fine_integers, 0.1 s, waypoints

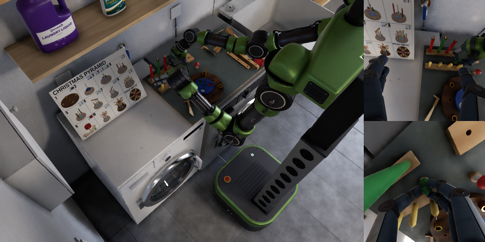R 705 81 909, 0 0 -100, -51 -86 0, 4, tips 0 -11 145, 12 12 147, -12 9 147. L 589 269 1104, 71 0 -71, 0 -100 0, 126, tips 0 75 145, 12 -74 147, -12 -74 147. Base. Camera -115 857 2198, 36 -36 -86, -69 -72 1
70474,8078,90861,-30264,8270,46,441,0,-1128,14478,1152,1169,14683,-1152,878,14725,58946,26868,110419,-28997,72,-12049,12610,0,7517,14544,1151,-7408,14653,-1152,-7408,14653,0,0,0

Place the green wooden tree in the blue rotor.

70421,7969,92060,-30348,8036,77,0,0,-281,14128,1151,297,14353,-1151,-80,14345,58930,26880,110451,-28999,122,-12058,12610,0,7519,14542,1151,-7410,14652,-1152,-7410,14652,-13,-19,-3
